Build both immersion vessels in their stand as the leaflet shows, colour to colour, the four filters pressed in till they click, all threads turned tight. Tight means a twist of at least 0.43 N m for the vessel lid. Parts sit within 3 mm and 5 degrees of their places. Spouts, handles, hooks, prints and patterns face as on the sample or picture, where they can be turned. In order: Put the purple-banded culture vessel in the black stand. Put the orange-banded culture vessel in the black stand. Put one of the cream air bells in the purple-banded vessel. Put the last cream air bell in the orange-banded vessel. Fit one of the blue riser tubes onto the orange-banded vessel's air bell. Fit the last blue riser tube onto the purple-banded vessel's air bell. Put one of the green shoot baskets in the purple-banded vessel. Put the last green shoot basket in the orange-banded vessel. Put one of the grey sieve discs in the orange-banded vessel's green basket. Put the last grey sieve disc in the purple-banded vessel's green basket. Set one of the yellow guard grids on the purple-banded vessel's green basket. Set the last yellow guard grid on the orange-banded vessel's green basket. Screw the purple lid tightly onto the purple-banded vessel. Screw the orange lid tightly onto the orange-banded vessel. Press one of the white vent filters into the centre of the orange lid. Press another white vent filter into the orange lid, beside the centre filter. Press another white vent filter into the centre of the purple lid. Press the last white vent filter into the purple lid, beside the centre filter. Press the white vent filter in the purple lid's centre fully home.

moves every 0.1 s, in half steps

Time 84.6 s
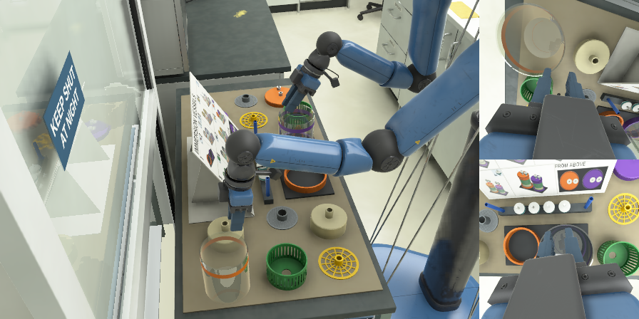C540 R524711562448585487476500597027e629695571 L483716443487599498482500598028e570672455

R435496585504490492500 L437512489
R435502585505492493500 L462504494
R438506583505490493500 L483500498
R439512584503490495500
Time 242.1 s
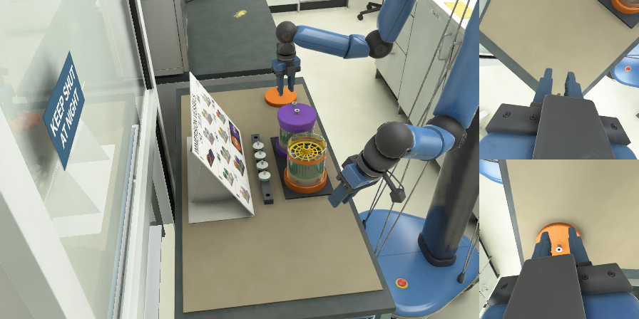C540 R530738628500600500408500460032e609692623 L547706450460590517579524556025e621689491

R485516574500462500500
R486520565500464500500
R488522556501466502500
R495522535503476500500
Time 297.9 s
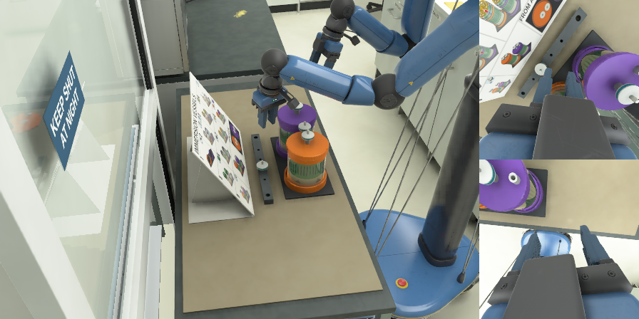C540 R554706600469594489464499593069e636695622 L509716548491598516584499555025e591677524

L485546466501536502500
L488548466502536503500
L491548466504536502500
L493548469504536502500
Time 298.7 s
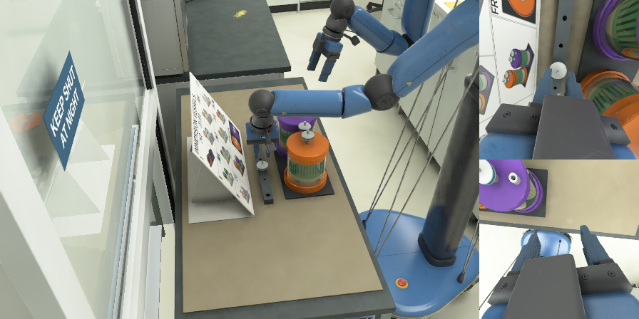C540 R554706600469594489464499593069e636695622 L505737534500597523600500504025e585673517

L500506497
hold
L501500502500500500500
hold
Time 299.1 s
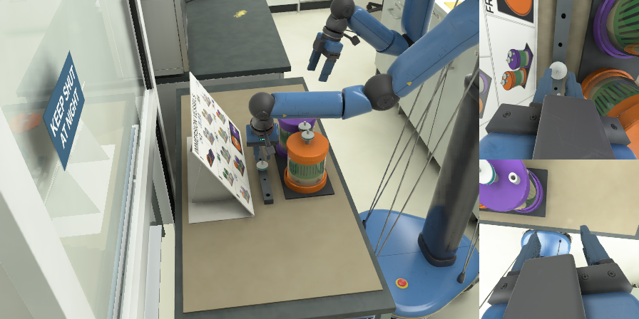C540 R554706600469594489464499593069e636695622 L505738534499597524600500502025e585673517

L500504500
L500512500
L500520500
L500522500
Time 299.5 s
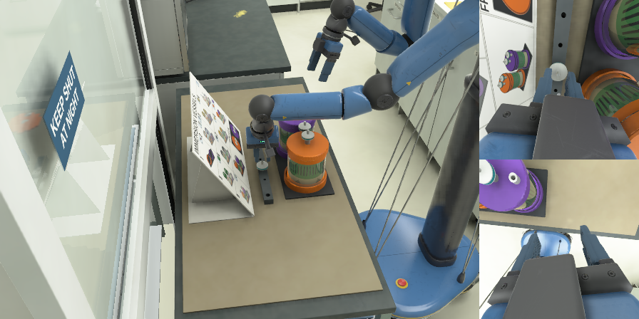C540 R554706600469594489464499593069e636695622 L505741534500597524600500502025e584672517

L500518500
L500514500
L501510502
L501508502
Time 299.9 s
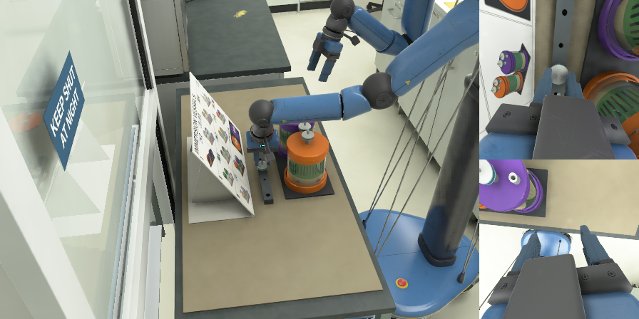C540 R554706600469594489464499593069e636695622 L505745534500597524600500502025e583672517

L500504500
hold
hold
L502500499500500500475
hold
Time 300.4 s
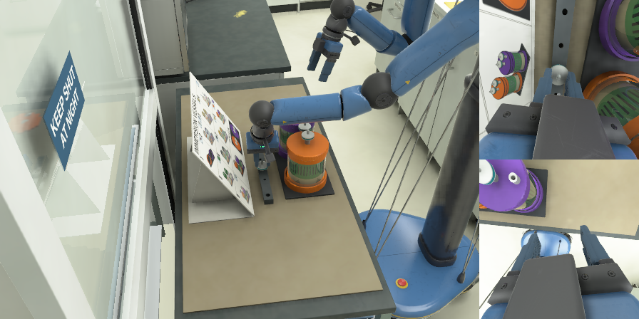C540 R554706600469594489464499593069e636695622 L505745534499597524600500502025e583671517

hold
hold
hold
hold
L500498500
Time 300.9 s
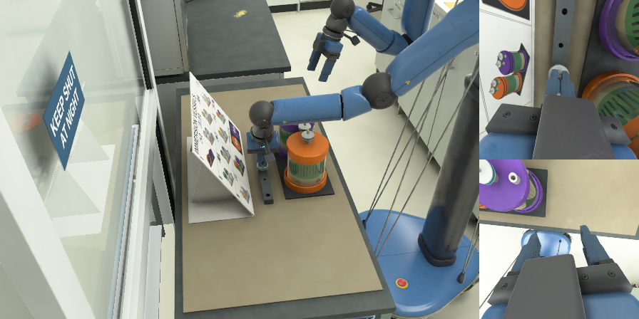C540 R554706600469594489464499593069e636695622 L505745534499597524600500502005e583672517

L500488500
L501472502
L500454510500498500500
L501440520500494500500
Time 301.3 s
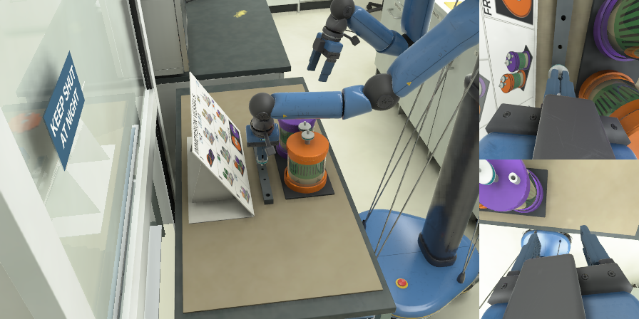C540 R554706600469594489464499593069e636695622 L505738536499597524600500504005e585673517

L500426536499488498500
L503420549499482498500
L509420557500480500500
L516424562500480500500
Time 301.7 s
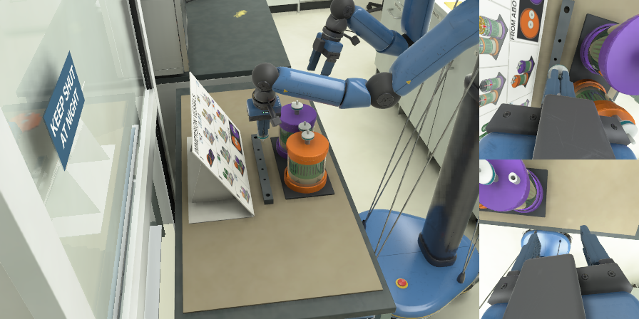C540 R554706600469594489464499593069e636695622 L506720546496597523599500517005e587674522

L522428567500482500500
L528434567500482500500
L536442568500480497500
L545450569500480497500
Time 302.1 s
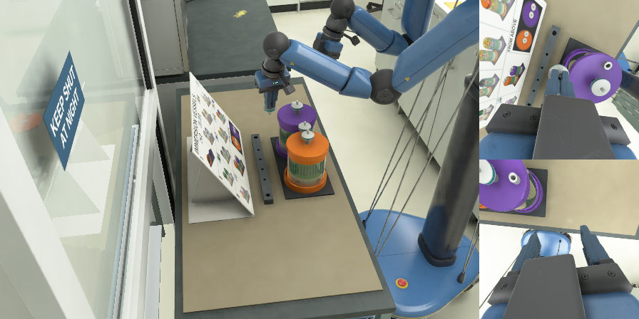C540 R554706600469594489464499593069e636695622 L512707560493597522595500530005e590676528

L556462570500480500500
L564474567501478502500
L565494553502478499500
L560510539502480499500
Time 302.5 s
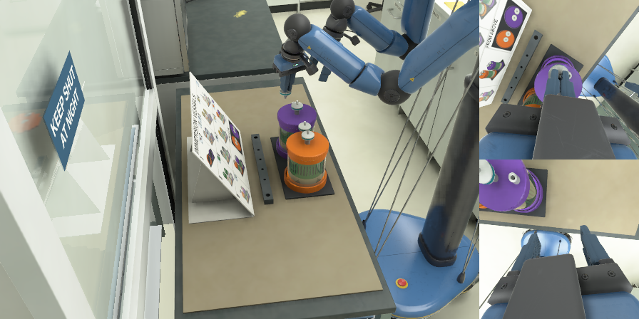C540 R554706600469594489464499593069e636695622 L527702575489597520588500547005e598680534

L539518523502486499500
L519518508
L507512502500498500500
hold
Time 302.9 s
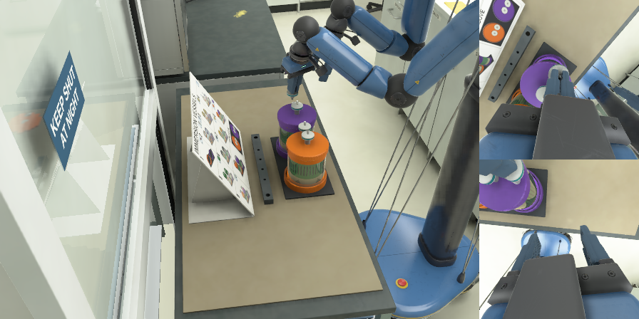C540 R554706600469594489464499593069e636695622 L532705577488597520586500552005e604683534

hold
hold
L504498492
L509500485
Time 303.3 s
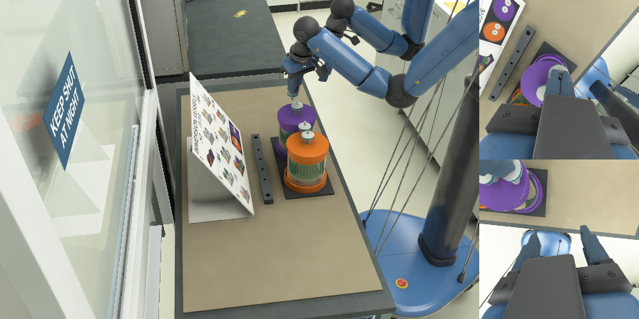C540 R554706600469594489464499593069e636695622 L532705576488597520586500552005e604683534

L509504485
L506504488
L502506493
L502510499
